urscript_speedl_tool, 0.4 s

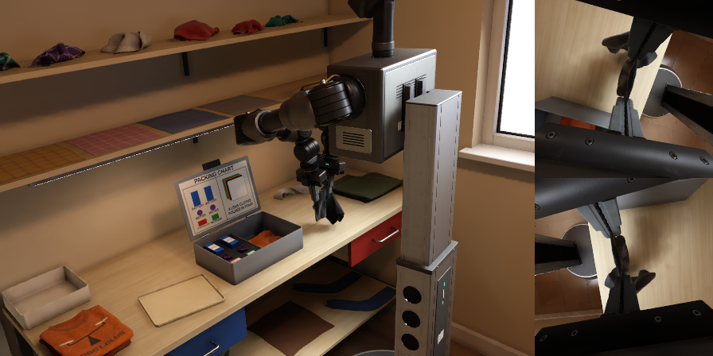R 185 793 1855, -14 98 -17, -76 0 65, 2. L 129 793 1791, 13 98 14, 76 0 -66, 2. Base. Camera 1746, -3 36 93, 100 7 0

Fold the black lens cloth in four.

speedl(in_tool([0.000, 0.000, 0.000, 0.00, 0.00, 0.00]), a=5) # right
rq_move(243) # right
speedl(in_tool([-0.002, 0.001, 0.000, 0.00, 0.00, 0.00]), a=5) # left
rq_move(255) # left
set_base([0.000, 0.000, 0.000])
